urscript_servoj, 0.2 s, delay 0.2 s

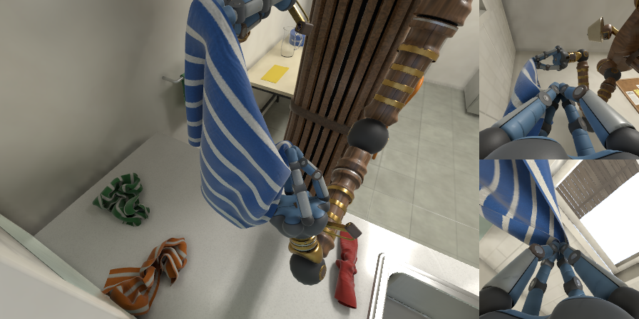R joints 11 46 -52 137 -11 -100 33, 687 23 1596, 97 16 -19, 17 9 98, 0, tips 0 -11 182, 9 2 183, -3 8 182, -12 -4 181. L joints -7 21 13 61 148 -112 41, 626 135 1355, -21 -45 87, -75 65 15, 0, tips 0 9 181, 10 0 184, -5 -10 183, -12 1 184. Torso joints 637. Camera 936 250 1701, -53 -40 -75, -61 79 0
servoj([0.1956, 0.8042, -0.9044, 2.3891, -0.1914, -1.7491, 0.5740]) # right
rq_move(255) # right
set_thumb([0.000, -0.011, 0.182]) # right
set_index([0.009, 0.002, 0.183]) # right
set_middle([-0.003, 0.008, 0.182]) # right
set_ring([-0.012, -0.004, 0.181]) # right
servoj([-0.1162, 0.3711, 0.2343, 1.0673, 2.5796, -1.9540, 0.7162]) # left
rq_move(255) # left
set_thumb([0.000, 0.009, 0.181]) # left
set_index([0.010, 0.000, 0.184]) # left
set_middle([-0.005, -0.010, 0.183]) # left
set_ring([-0.012, 0.001, 0.184]) # left
set_torso([0.637])

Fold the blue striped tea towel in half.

servoj([0.2488, 0.7983, -0.9511, 2.4047, -0.1874, -1.7271, 0.4802]) # right
set_thumb([0.000, 0.015, 0.165]) # right
set_index([-0.029, 0.000, 0.158]) # right
set_middle([0.000, -0.030, 0.158]) # right
set_ring([0.024, 0.000, 0.157]) # right
servoj([-0.0902, 0.3699, 0.2041, 1.0675, 2.5937, -1.9760, 0.9239]) # left
set_thumb([0.000, -0.017, 0.163]) # left
set_index([-0.031, 0.000, 0.158]) # left
set_middle([0.000, 0.028, 0.157]) # left
set_ring([0.028, 0.000, 0.157]) # left
